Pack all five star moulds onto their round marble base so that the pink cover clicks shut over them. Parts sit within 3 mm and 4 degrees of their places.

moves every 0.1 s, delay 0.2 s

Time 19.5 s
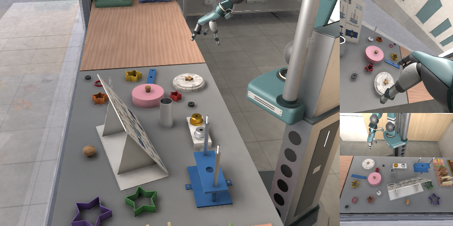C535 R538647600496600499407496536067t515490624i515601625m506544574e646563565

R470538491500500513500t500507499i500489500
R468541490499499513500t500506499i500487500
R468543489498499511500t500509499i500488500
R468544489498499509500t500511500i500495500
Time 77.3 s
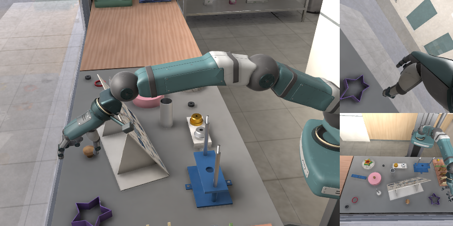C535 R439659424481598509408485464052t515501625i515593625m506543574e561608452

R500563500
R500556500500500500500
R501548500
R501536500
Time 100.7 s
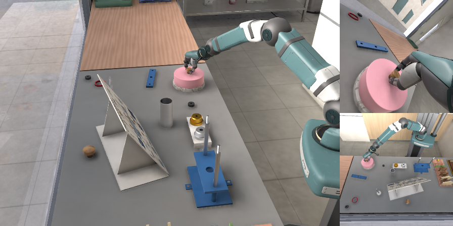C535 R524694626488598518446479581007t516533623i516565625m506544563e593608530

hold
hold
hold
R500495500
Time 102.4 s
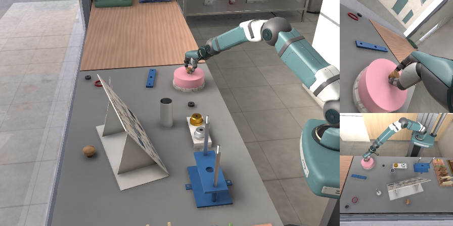C535 R524694626488598518446478581007t515532623i515565625m506544563e593608531

R500516500
R500518500
R500520501
R500520501
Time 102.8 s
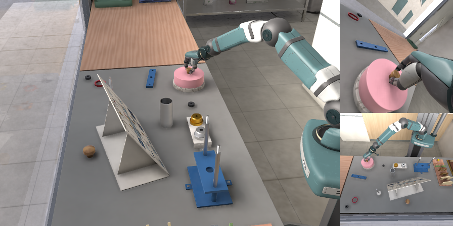C535 R524695626488597519446478581006t515534623i515566625m506544563e592609531

hold
hold
R500515501
R500510501
R500506501
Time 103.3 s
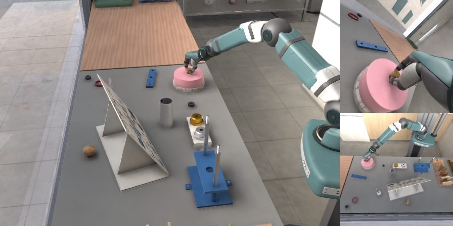C535 R524695626488597519446478581006t515534622i515566625m506544563e592609531

R501502501
R501499501
R501497501
hold
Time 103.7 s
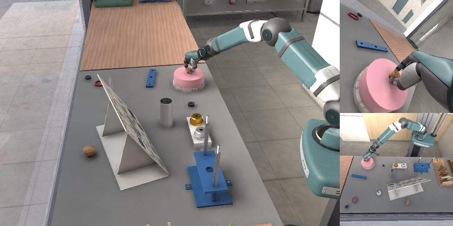C535 R524694626488598518446479581007t515533623i515565625m506544563e593608530

R500498500
hold
hold
hold
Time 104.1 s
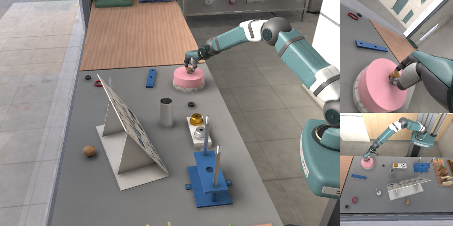C535 R524694626488598518446479581007t515533623i515565625m506544563e593608530

R500495500
R500492500
R500492500
R500494500
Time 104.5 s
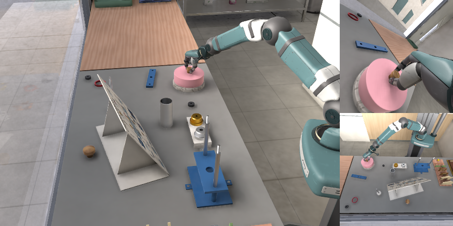C535 R524693626488598518446478581007t515533623i515565625m506544563e593607530

hold
hold
hold
R500503500
R500507500
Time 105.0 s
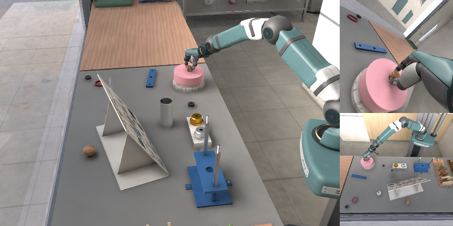C535 R524691626488598518446478581007t515533623i515565625m506544563e593607530

R500509500
R501508500
R500509500
R501511500
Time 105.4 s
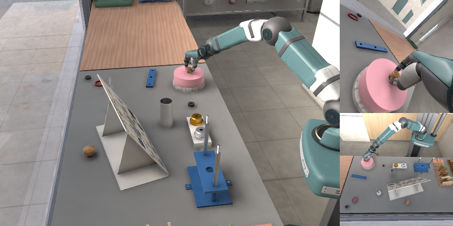C535 R524694626488598518446478581007t515533623i515565625m506544563e593608530

R501515500
R500518500
R500521500
R500522501
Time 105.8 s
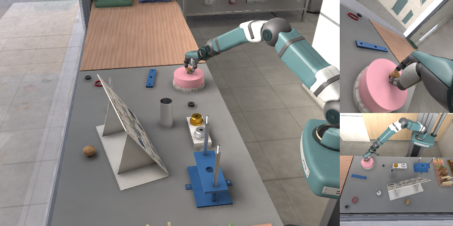C535 R524695626488597519446478581007t515533623i515566625m506544563e593609531

R500522501
hold
hold
R500517501
R500512501
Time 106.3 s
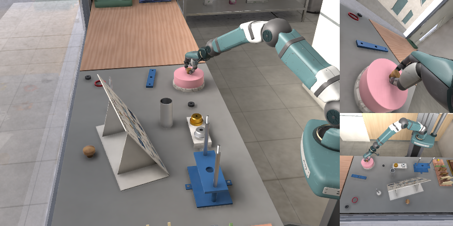C535 R524695626488598518446478581006t515534622i515566626m506544563e592609531

R501507501
R500502501
R500499501
R501497501
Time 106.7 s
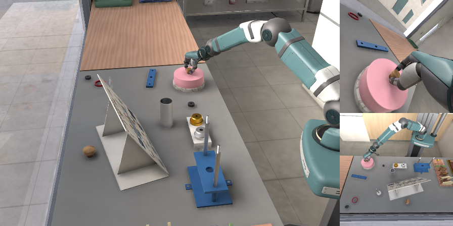C535 R524695626488598518446479581006t515534622i515566626m506544563e593609531

R501496501
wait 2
R500498500t502516495i503481494
Rt500501500i500501500
Rt500498500i500502500
Rt500497500i500504500
